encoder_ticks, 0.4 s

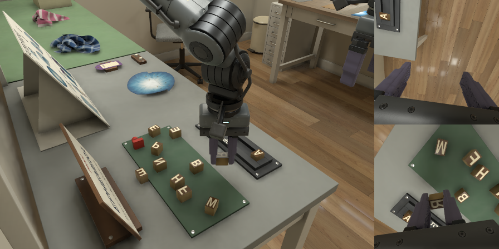R joints 34 55 -69 88 -57 -26 -36, 384 -352 881, 3 2 -100, -58 -82 -4, 27. L joints 20 -10 -38 83 19 -106 21, 462 -38 1025, 0 0 -100, 0 100 0, 94. Torso joints 711. Camera 738 -671 1305, -68 44 -58, 55 84 0
2434,2679,1263,3053,1396,1747,1633,27,2274,1938,1610,2996,2267,846,2283,94,711

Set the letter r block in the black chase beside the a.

2347,2651,1353,3112,1395,1647,2134,0,2275,1938,1610,2996,2267,846,2283,94,711
